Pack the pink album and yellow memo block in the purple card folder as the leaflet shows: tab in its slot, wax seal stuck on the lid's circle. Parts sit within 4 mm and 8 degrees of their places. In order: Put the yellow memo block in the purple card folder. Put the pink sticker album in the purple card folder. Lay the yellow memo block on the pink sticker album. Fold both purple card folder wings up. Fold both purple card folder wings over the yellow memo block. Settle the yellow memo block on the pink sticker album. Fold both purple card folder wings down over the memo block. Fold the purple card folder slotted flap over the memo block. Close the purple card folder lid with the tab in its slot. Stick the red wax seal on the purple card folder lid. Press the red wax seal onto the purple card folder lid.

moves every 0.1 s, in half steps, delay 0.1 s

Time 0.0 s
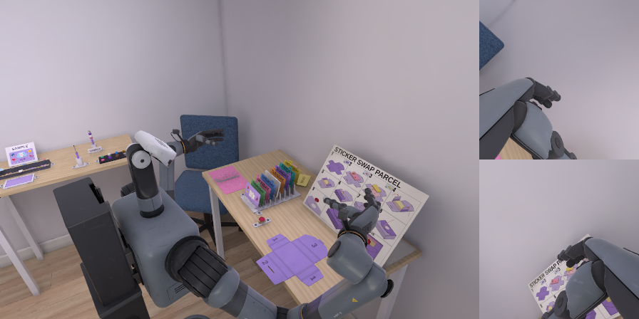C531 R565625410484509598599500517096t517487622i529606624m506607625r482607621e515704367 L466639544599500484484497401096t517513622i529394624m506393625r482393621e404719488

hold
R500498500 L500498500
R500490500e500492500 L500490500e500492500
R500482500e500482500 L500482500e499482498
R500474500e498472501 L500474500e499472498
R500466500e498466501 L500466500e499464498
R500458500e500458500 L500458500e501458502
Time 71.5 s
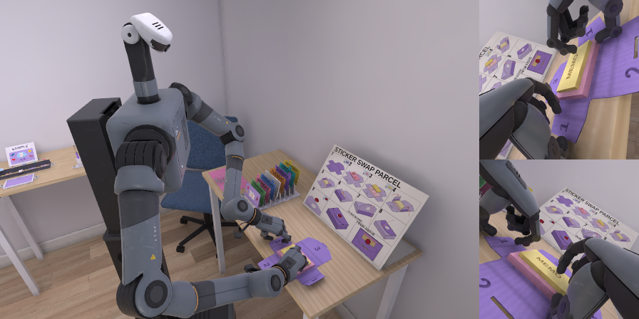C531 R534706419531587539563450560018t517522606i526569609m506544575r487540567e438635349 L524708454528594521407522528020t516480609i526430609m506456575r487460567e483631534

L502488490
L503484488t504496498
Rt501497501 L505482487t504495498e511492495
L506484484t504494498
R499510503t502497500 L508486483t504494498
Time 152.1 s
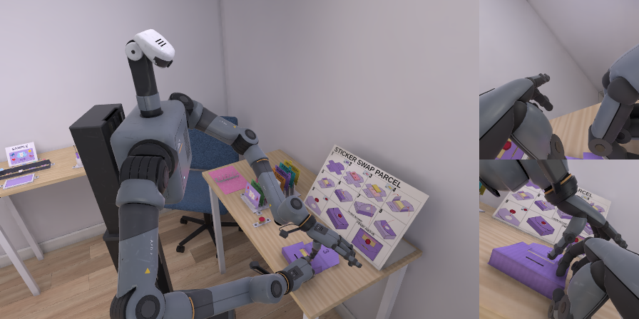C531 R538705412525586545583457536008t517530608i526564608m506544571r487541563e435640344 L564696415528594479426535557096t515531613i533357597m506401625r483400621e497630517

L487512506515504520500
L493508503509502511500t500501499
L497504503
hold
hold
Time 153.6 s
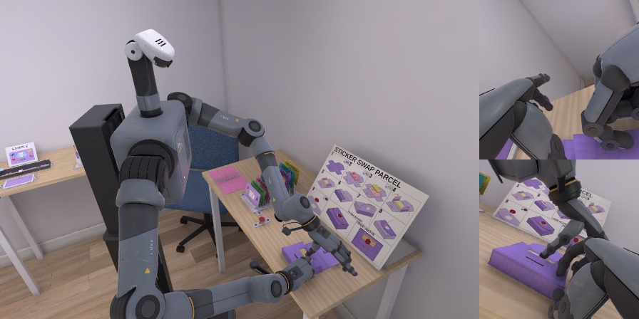C531 R538705412525586545583457536008t517530608i526564608m506544571r487541563e435640344 L561701417513599489425517564096t516528615i533357597m506401625r483400621e502620513

hold
Lt500502499
Lt499506496
L504504500t499508494
L505504502
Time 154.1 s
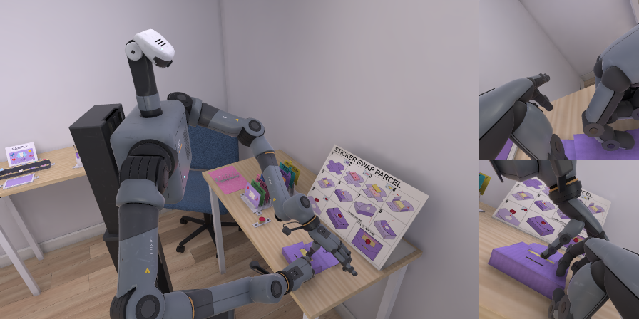C531 R538705412525586545583457536008t517530608i526564608m506544571r487541563e435640345 L561701417513599489425517564096t516528615i533357597m506401625r483400621e502620513

L504502505
L504500505t500500501
Lt500498502
R499510498 Lt500498502
hold
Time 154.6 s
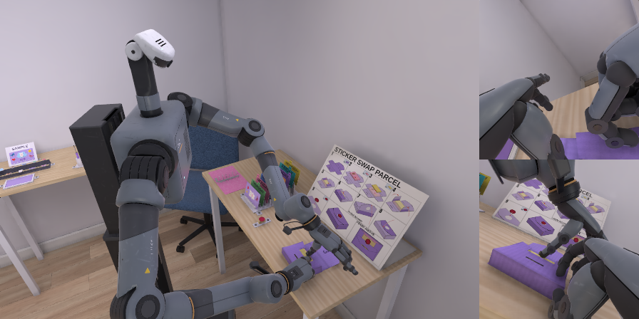C531 R538705412525586544583457536008t517530608i526564608m506544571r487541563e435640344 L562701418513598489425517564096t515529614i533357597m506401625r483400621e502620513

hold
L504498498
L506494499500502500500t500503498
L527498506504508505500
L548506514509514511500t500504497
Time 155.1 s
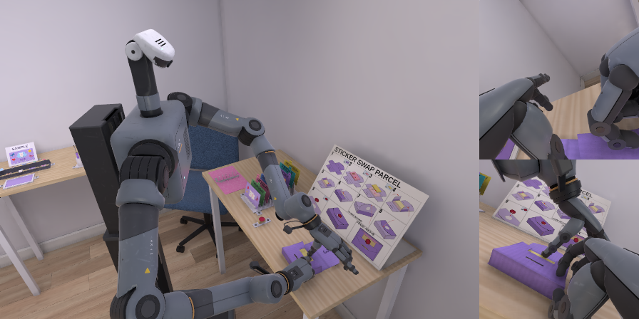C531 R538705412525586545583457536008t517530608i526564608m506544571r487541563e435640344 L562700418513599489425517564096t516527616i533357597m506401625r483400621e503619513

L549504511509514509500
L536504508508510508500e511450445
L526506508507508506500e507448436
L523510507505506507500
L527500506504506505500
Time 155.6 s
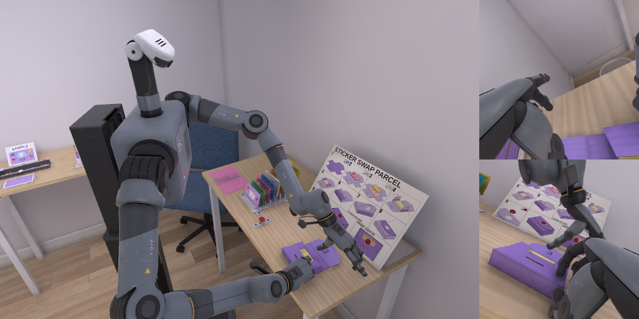C531 R538705412525586545583457536008t517530608i526564608m506544571r487541563e435640344 L572702421504600495432506573096t515531613i533357597m506401625r483400621e506606499

L521492502
L512494501
hold
hold
L483516490498496501500
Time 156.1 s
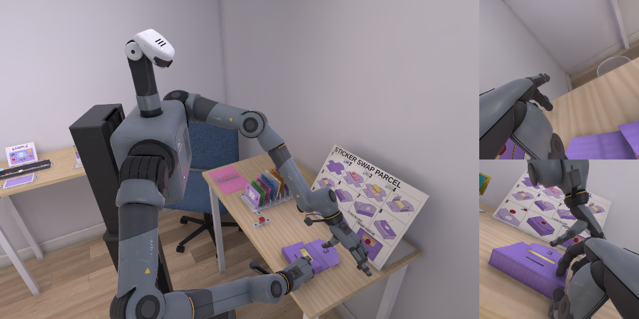C531 R538705412525586545583457536007t517530608i526564608m506544571r487541563e435640344 L575701422503600497434504575096t515531613i533357597m506401625r483400621e504600487

L483508486496492495500e510558581
L496494491494490492500e503562580
L502488495494490492500e495550553
L482498479491490491500e488556538
L475500474489486490500
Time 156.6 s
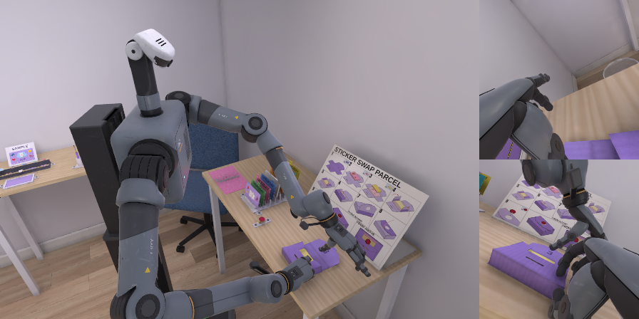C531 R538705412525586544583457536007t517530608i526564608m506544571r487541563e435640344 L573701419507600494430509570096t515531613i533357597m506401625r483400621e505611501

L476502476490488491500
L479504483
L485504491
L493504494500500500500
hold
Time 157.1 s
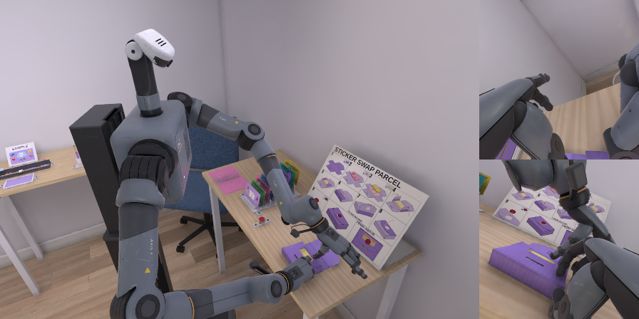C531 R538705412525586545583457536007t517530608i526564608m506544571r487541563e435640345 L567701414514598489425518564096t515531613i533357597m506401625r483400621e502621507

hold
L497502499
L495502498
L494502501
L495502502
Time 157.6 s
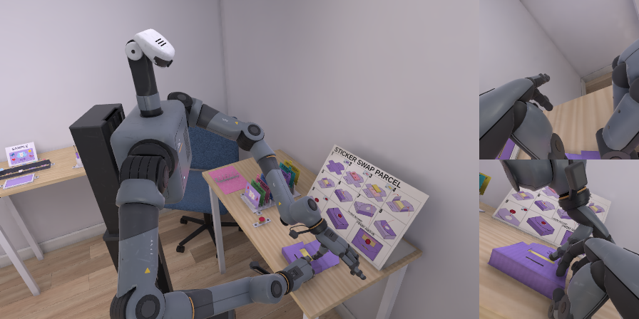C531 R538705412525586545583457536007t517530608i526564608m506544571r487541563e435640345 L566701414514598489425518564096t515531613i533357597m506401625r483400621e501622507

L495502502
L495500502t500500501
Lt500498502
L500502500t500499501
Lt500503498
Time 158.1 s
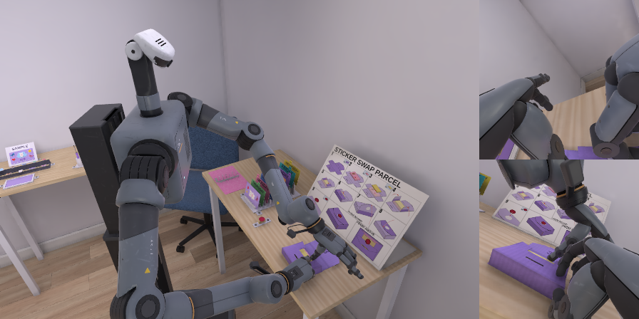C531 R538705412525586545583457536007t517530608i526564608m506544571r487541563e435640345 L565701415514598489425518564096t516527615i533357597m506401625r483400621e501622508

hold
L502502499
L509494505t500501499
L515488515496502500500t500501499
L529484535488508499500
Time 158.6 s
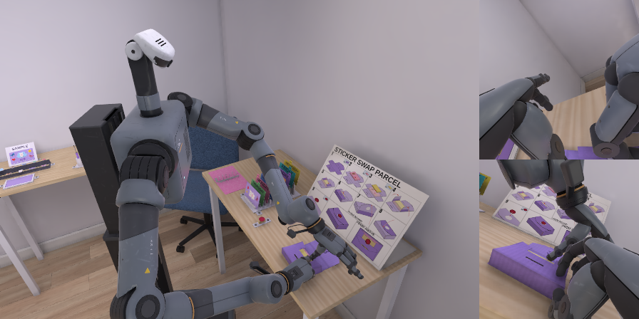C531 R538705412525586545583457536007t517530608i526564608m506544571r487541563e435640345 L565701415514598489425518564096t516530613i533357597m506401625r483400621e502622509

L539486559481516495500
L539492573476520495500t500500501
L531496576475520498500
L528498573475520498500
L527498567478518499500
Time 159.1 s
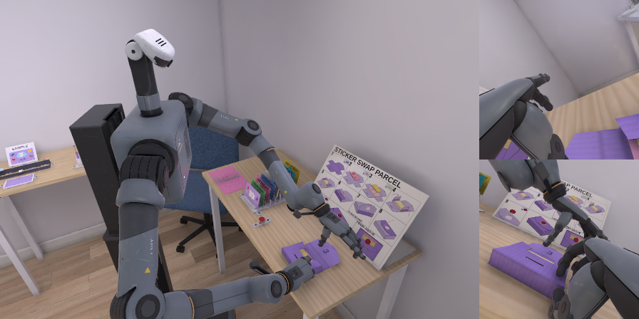C531 R538705412525586544583457536007t517530608i526564608m506544571r487541563e435640344 L574697429514595470435531569096t516525617i533357597m506401625r483400621e499624522

L517502543487510499500t499507496
L506502515496504500500
hold
hold
Lt501486506i499511511m500525494r502525497
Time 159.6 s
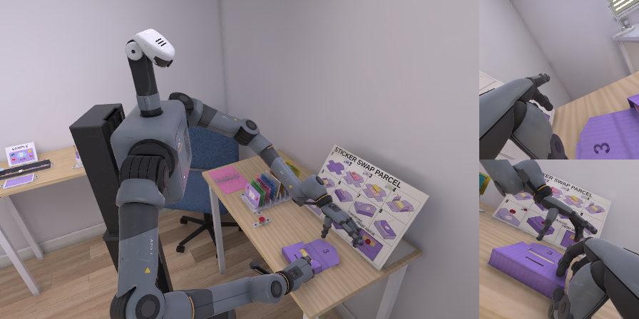C531 R538705412525586545583457536007t517530608i526564608m506544571r487541563e435640345 L577697438512591459442539571096t516527615i533357597m506401625r483400621e498626526

L502500499i496538527m500554463r504557470
Lm500549455r504553449
Lr502529455
Lm500505486
Lm500502494r500501493
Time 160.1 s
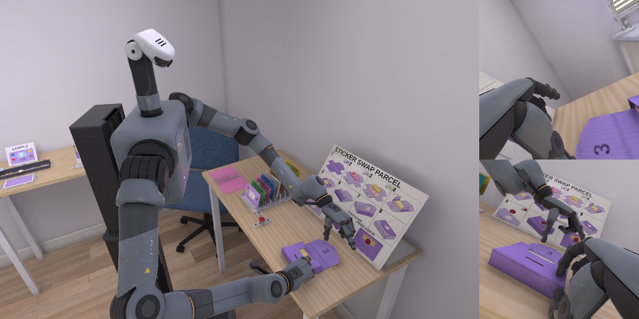C531 R538705412525586545583457536007t517530608i526564608m506544571r487541563e435640345 L577696438511591459442539571073t517513621i529393623m506455582r487459576e498626526

Lm500500495r500500495
hold
hold
hold
L506504508500512496500t500489502i499508501
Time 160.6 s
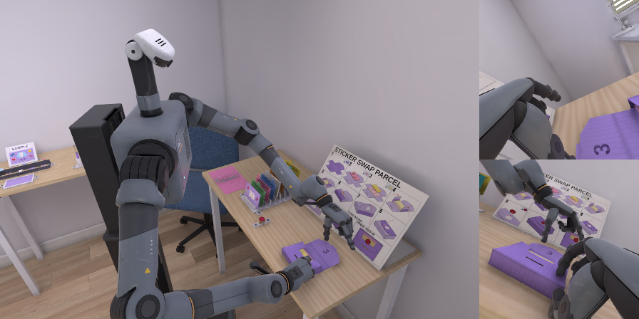C531 R538705412525586545583457536007t517530608i526564608m506544571r487541563e435640345 L577697438511591459442539571071t517513622i529395624m506456575r487460567e498626526

L511504515501522493500t500484501i499514501
L509502511500516496500t500483496i499515498
Lt500486490i499513492
Lt500487485i499513485
L500502500t500489489i499511487
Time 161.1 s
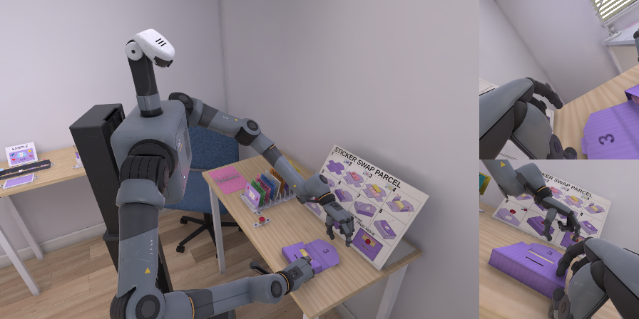C531 R538705412525586545583457536007t517530608i526564608m506544571r487541563e435640344 L579697440511590458451541577039t517491616i527416619m506456575r487460566e499624524

Lt500489494i499510493
Lt500498500i500501500
Lt500490498i499509497m500500498r500499498
Lt501484495i499515493m500500497r500500497
Lt500497499i500503499m500500501r500500501
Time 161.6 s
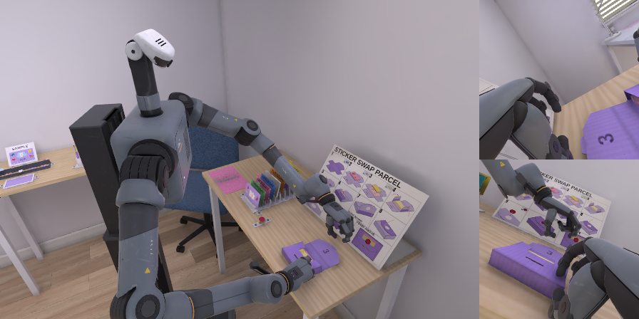C531 R538705412525586545583457536007t517530608i526564608m506544571r487541563e435640345 L579697440510590458451541577018t517477608i526430608m506456574r487459565e499625524

Lt501500500i500502501m500500501r500500501
L501504502504496500500t500507502i501494504m500500502r500500502
R500512500 L498506505511484500500
L494506507515472500500t499503501i500497501
L493506510517468499500
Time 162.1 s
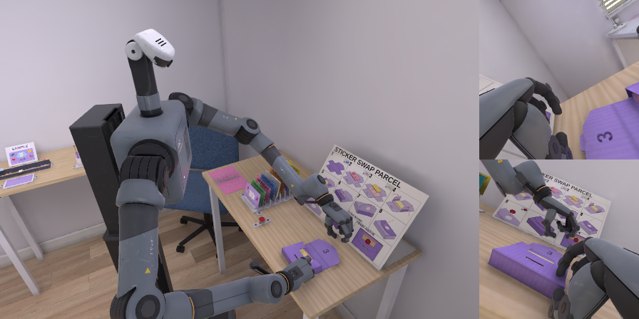C531 R538706412525586545583457536007t517530608i526564608m506544571r487541563e435640345 L578698441514592464445537574016t518476607i526431609m506456575r487460566e499624526

L495506509517470499500
L495508509517470499500
L497508508517468499500
L496508506518470501500e505496496
L497506503519472503500
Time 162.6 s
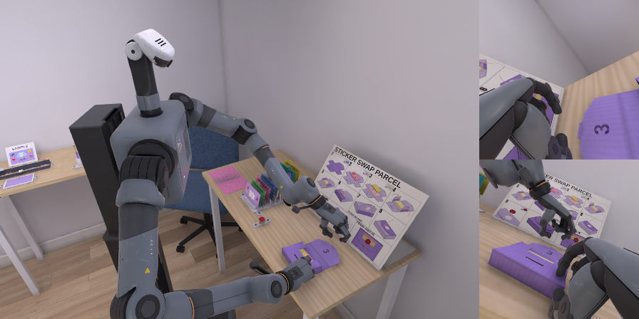C531 R538706412525586545583457536007t517530608i526564608m506544571r487541563e435640345 L576700444522596484425527560017t517477608i526431609m506456575r487460567e496627531

L498508501522474506500
L499508494523476512500
L501508488523480518500
L502508486523484523500
L503508481524488524500
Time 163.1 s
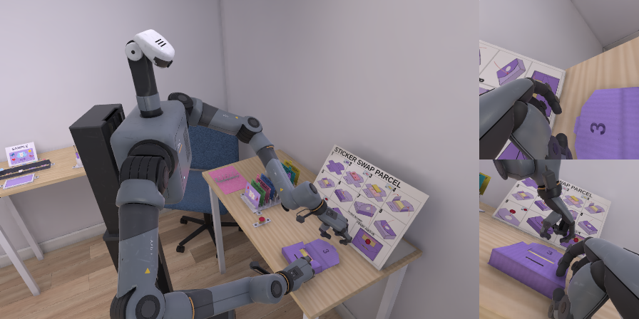C531 R538706412525586545583457536007t517530608i526564608m506544571r487541563e435641344 L575702444512599508411507546017t517477608i526430609m506456575r487460567e501621523

L505508481523490527500
L504508479523490527500
L501506482518490521500
hold
L502502499502498504500
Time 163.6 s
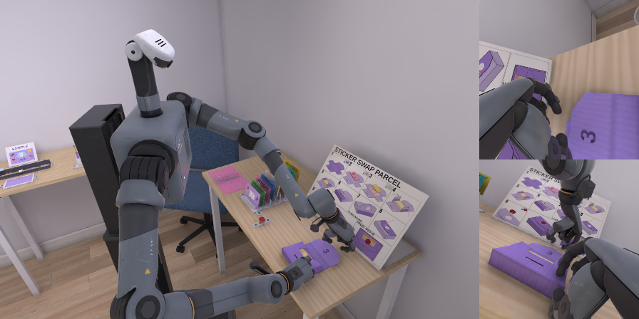C531 R538706412525586545583457536007t517530608i526564608m506544571r487541563e435641344 L574703440490596526409480536017t517477608i526430609m506456575r487460567e503618501

hold
L502502499500500500500
L503506497501500502500
L503518497504500509500
L500524496506500513500
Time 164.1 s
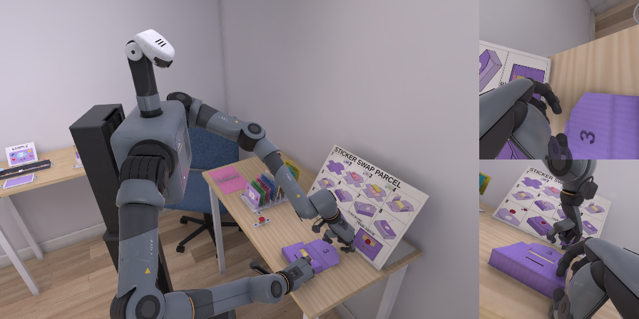C531 R538706412525586545583457536007t517530608i526564608m506544571r487541563e435641344 L575704440487595527409478536017t517477608i526430609m506456575r487460567e502618499

L498520496
L501514497
L503508501
hold
hold
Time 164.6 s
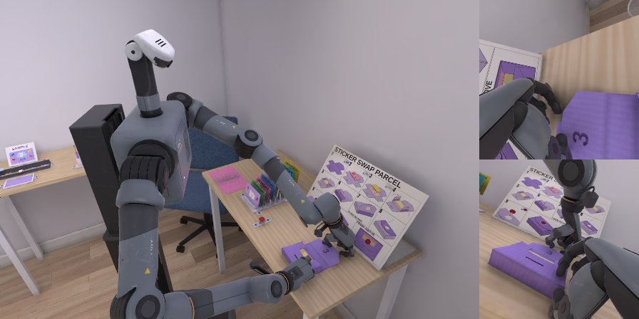C531 R538706412525586545583457536007t517530608i526564608m506544571r487541563e435641344 L574708439483594529411473535017t517477608i526430609m506456575r487460567e499621490

hold
L496500502
L492500501500498500500
L494500501
L495500498
L497498499
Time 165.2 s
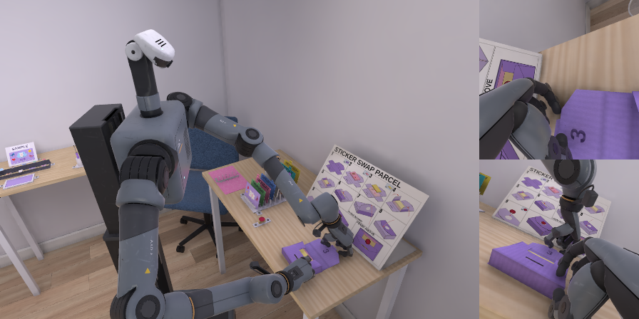C531 R538706412525586545583457536007t517530608i526564608m506544571r487541563e435641344 L573708439483594529410473535017t517477608i526430609m506456575r487460567e500620493

L499496498
L499492498499500498500e507486510
L497486499498500496500
L495478498498500495500
L489474496497500493500
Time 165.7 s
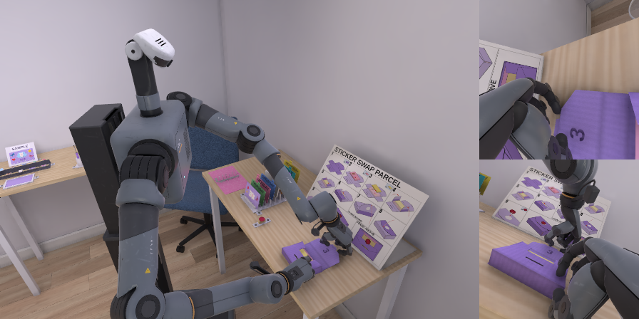C531 R538706412525586545583457536007t517530608i526564608m506544571r487541563e435640345 L572706439484595529410475535017t517477608i526430609m506456575r487460567e502618496

L487470495496500491500
L482470493495500489500
L478472490495500489500
L475476489495502489500
L475480489496502491500
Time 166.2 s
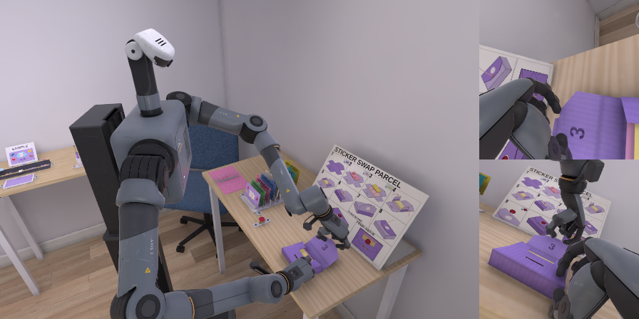C531 R538706412525586545583457536007t517530608i526564608m506544571r487541563e435640345 L568697438494597525408485535018t517477608i526429609m506456575r487460567e505613507

L475484489497500493500
R497512499 L483494490498502496500i500502499
L493502494
R499512498
hold
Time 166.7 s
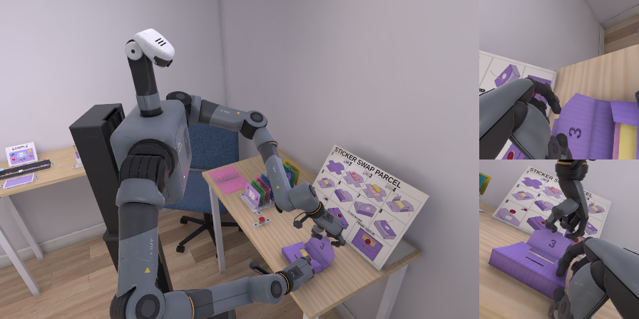C531 R538706412525586545583457536007t517530608i526564608m506544571r487541563e435640345 L564693436500597522407492536017t517477608i526431608m506456575r487460567e505612512

hold
Li500500501
R500512500 L500502500500500500500
hold
hold
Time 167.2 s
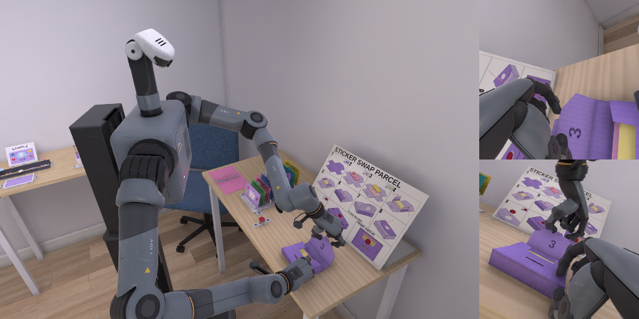C531 R538706412525586545583457536007t517530608i526564608m506544571r487541563e435640345 L564693436500598522407492536017t517477608i526431609m506456575r487460567e505612512

hold
L521508508502500505500
L540516517505500511500
L549526526507500516500
L542534532508500523500
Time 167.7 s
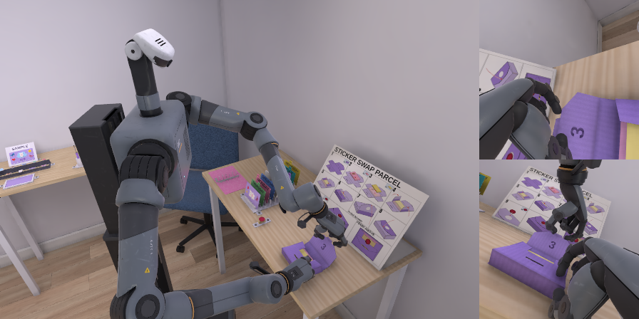C531 R538706412525586545583457536007t517530608i526564608m506544571r487541563e435640345 L567695438496597524408488536017t517477608i526431609m506456575r487460567e505613510

L532536532510498528500
L521532528512500527500
L511520515508500518500
hold
hold
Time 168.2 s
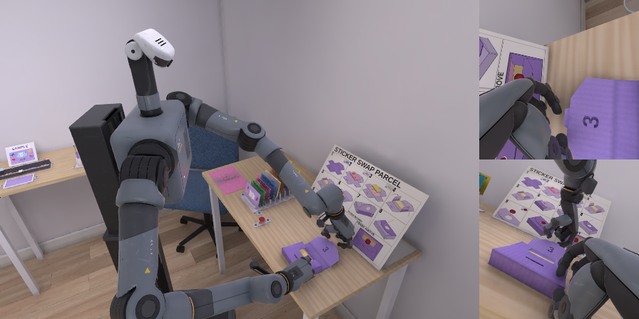C531 R538706412525586545583457536007t517530608i526564608m506544571r487541563e435640345 L573703445475591532413464534017t517477608i526431609m506456575r487460567e502616494

L503500503
hold
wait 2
L503500501
hold
L503502501
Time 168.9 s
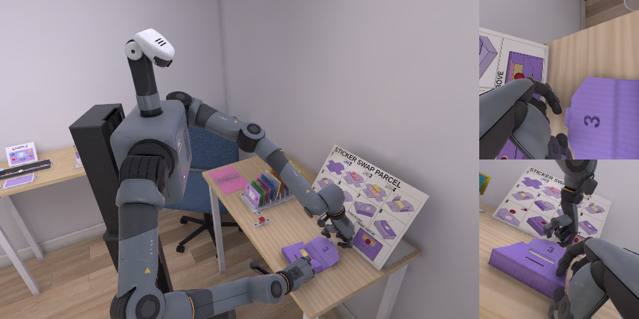C531 R538706412525586545583457536007t517530608i526564608m506544571r487541563e435640345 L574703445475591532413464533017t517477608i526431609m506456575r487460567e502616494

hold
hold
L497502497501500502500
L491504495502502504500
L489512494
L491520495
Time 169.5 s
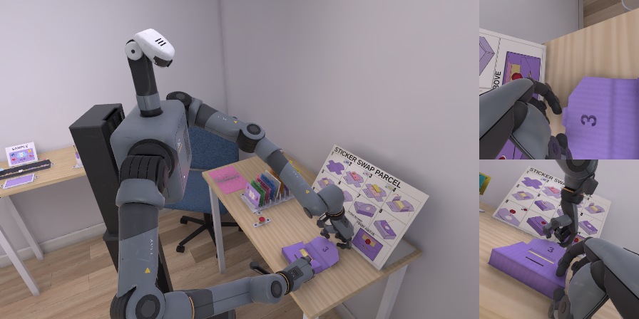C531 R538706412525586545583457536007t517530608i526564608m506544571r487541563e435640345 L572703445474591533414463534017t517477608i526431609m506456575r487460567e502617494

L494522496498500496500
L495520498497500493500e505498522
L496514500494500485500e512494543
L498508501490500478500
L496508502489500474500
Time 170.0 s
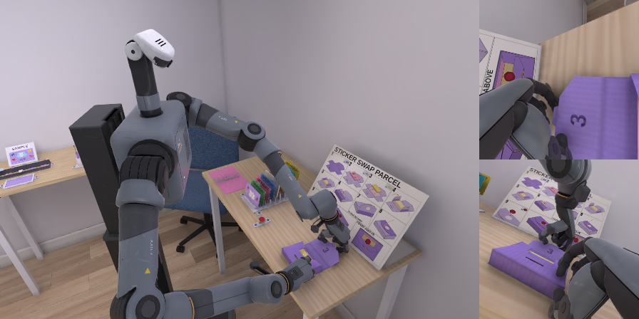C531 R538706412525586545583457536007t517530608i526564608m506544571r487541563e435640345 L571708444482594530411472535017t517477608i526431609m506456575r487460567e502617498

L496508502489500474500
L498506501489500476500
L498508501491500480500i500500499
L498508501494500481500
L497506499494500481500
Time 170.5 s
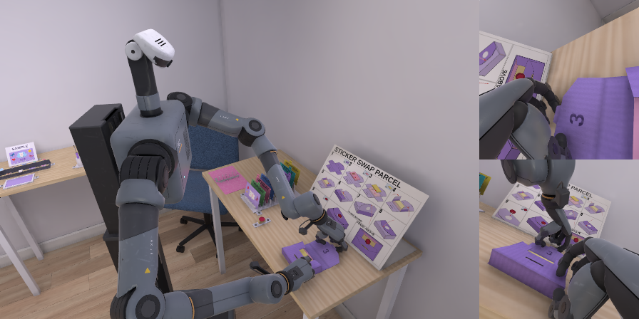C531 R538706412525586545583457536007t517530608i526564608m506544571r487541563e435640345 L571709444503598521407495536017t516477607i526429610m506456575r487460567e503619511

L497506497493500484500t501501501
L494504496494500487500i500502499
L494502496496500491500t502501501i500503499
L491502495498502495500e501500506
L493504494
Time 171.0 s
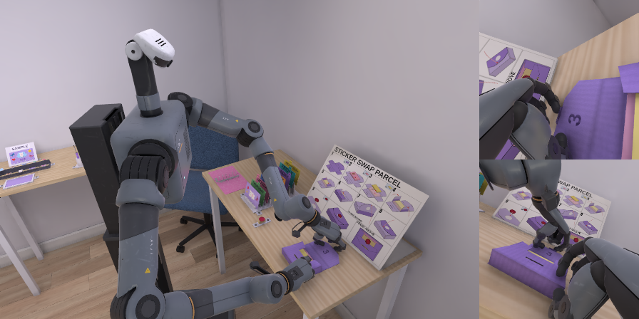C531 R538706412525586545583457536007t517530608i526564608m506544571r487541563e435640345 L570709444515598516407508536017t517476607i526429609m506456575r487460567e501622515

L493504494502500504500t501502501
L493506494502500505500i500504498
L495504493503502507500
R499512498 L501494497505502517500t500502501i500505497
L508484503510502528500i500506497
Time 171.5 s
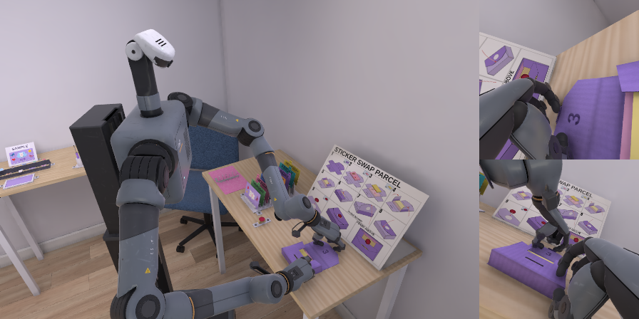C531 R538706412525586545583457536007t517530607i526564608m506544571r487541563e435640345 L569709444511598518407504536018t518477608i526428610m506456575r487460567e502621515

R499512498 L515478513513500534500t499500500
L517482523515500533500
R500512500 L511490530515500533500i500499501
L503496531512500532500i500497502
L500498520507500521500
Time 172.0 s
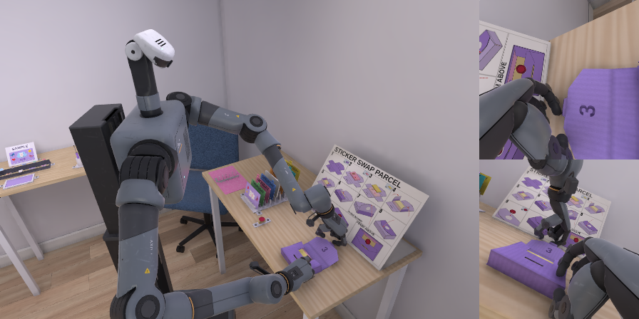C531 R538706412525586545583457536007t517530607i526564608m506544571r487541563e435640345 L570705450482594529410472535017t517478608i526433607m506456575r487460567e505614508

L501500506i500498501
hold
hold
L502502484500498500500
L501504469500494500500
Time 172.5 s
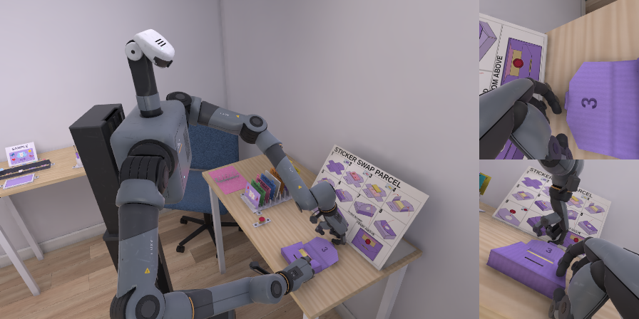C531 R538706412525586545583457536007t517530607i526564608m506544571r487541563e435640345 L570705451477592531412466534018t517478608i526430609m506456575r487460567e505614506

L501512469498496496500
L502516479499498492500e494504487
L500516491495500485500e501498513
L499512498491500475500
L497512503490500472500
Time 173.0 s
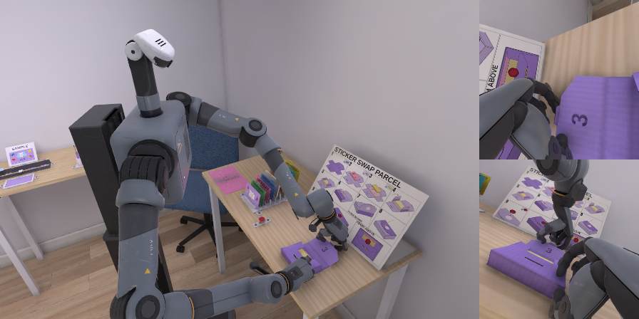C531 R538706412525586545583457536007t517530607i526564608m506544571r487541563e435640345 L570707445484595528409475532018t517478608i526430609m506456575r487460567e504615502

L497510503490500472500
L498510501490500472500
L497510499490500472500
L497508499491502474500t500499500
L498506501490502478500
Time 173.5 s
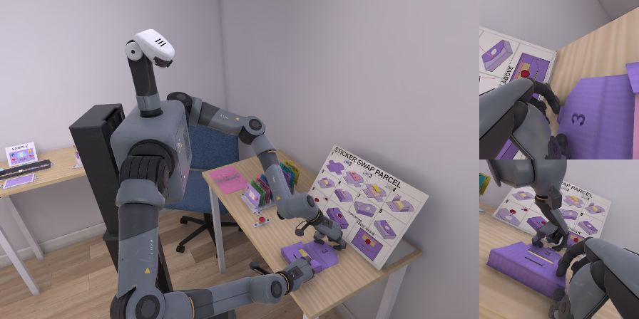C531 R538706412525586545583457536007t517530607i526564608m506544571r487541563e435640345 L570709445510598519406503533018t517477608i526430609m506456575r487460567e503618513

L498504501493500484500
L497504497495500489500
L497506497
L494506496499500498500t501501500
L494506496
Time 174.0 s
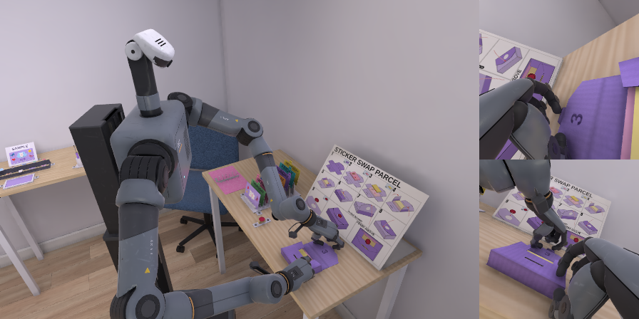C531 R538706412525586545583457536007t516530607i526564608m506544571r487541563e435640345 L569709445521597514407516533016t516476607i526430609m506456575r487460567e501622517

R499512498 L493506494501500502500t502502501
L495506493503500507500e504492489
L495506493505500511500t502503501i500502499e507488486
L496506495506500513500e507488486
L497506497506500515500t501503501
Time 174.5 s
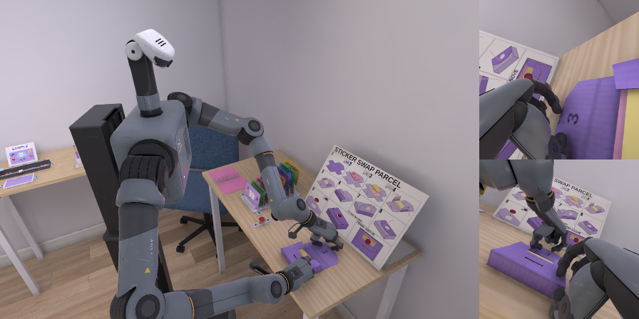C531 R538706412525586545583457536007t517530607i526564608m506544571r487541563e435640345 L568710444517597516406511533016t517476607i526430609m506456575r487460567e502620516

L500506500506500513500
R500512500 L501504502503500512500i500500501
hold
L503504501
Lt499499500i500500501
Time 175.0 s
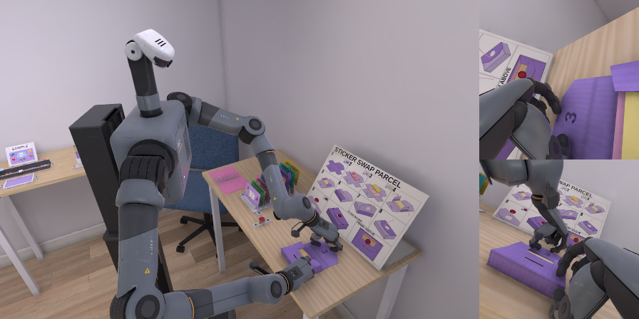C531 R538706412525586545583457536007t517530607i526564608m506544571r487541563e435640345 L567710444508598519406502534018t518479608i526431608m506456575r487460567e503618514

hold
Li500499501
L511500504502500499500
L517494510
L522490514505498511500
L517488514509498525500
L511488510511500530500
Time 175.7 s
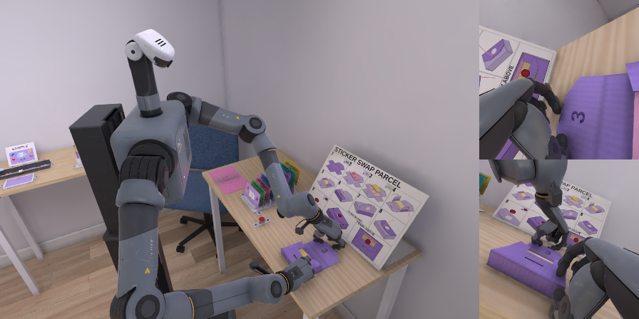C531 R538706412525586545583457536007t516530607i526564608m506544571r487541563e435640345 L570708446503598521406496533018t517478608i526430609m506456575r487460567e504617514

L508490514512500532500
L499494522510500533500
L490500531510500528500
L490502522506500519500e503490492
hold
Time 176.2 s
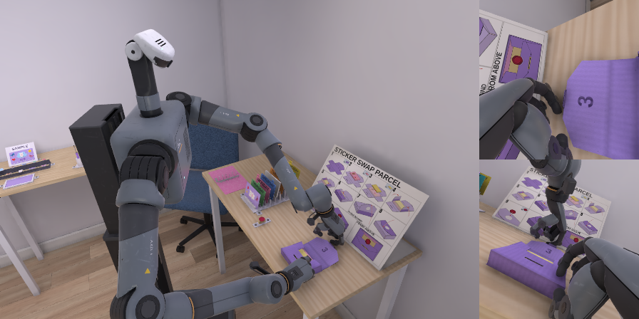C531 R538706412525586545583457536007t517530607i526564608m506544571r487541563e435640345 L568706452477593530411468532018t517478608i526430609m506456575r487460567e505613508

hold
hold
Lm500505501
Lm500500506
Lm500497509
Lm500496509
